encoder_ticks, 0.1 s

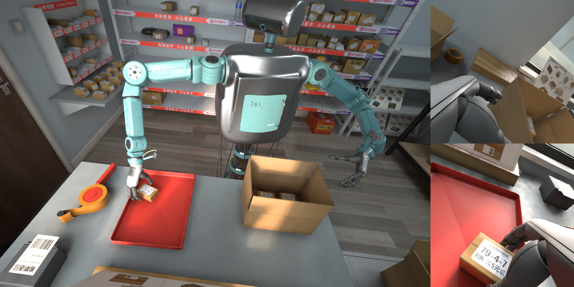R joints 78 92 -130 92 48 -9 78, 298 -553 32, -1 30 -95, 82 -54 -18, 69, tips 15 5 125, 21 89 125, 4 89 125. L joints 7 66 -22 103 129 -39 17, 413 238 228, -14 -96 -26, -96 6 27, 96, tips 15 12 123, 21 -106 124, 4 -106 126. Torso joints 459. Base. Camera 864 -359 797, -74 15 -66, 14 99 6
2940,3092,569,3100,2599,1940,2935,69,15,5,125,21,89,125,4,89,125,2130,2797,1799,3225,3514,1604,2241,96,15,12,123,21,-106,124,4,-106,126,459,0,0,2048

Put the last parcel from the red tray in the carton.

2941,3092,568,3100,2597,1939,2937,58,15,12,125,21,80,125,4,81,125,2131,2797,1799,3225,3514,1604,2241,96,15,12,123,21,-105,124,4,-106,126,459,0,0,2048
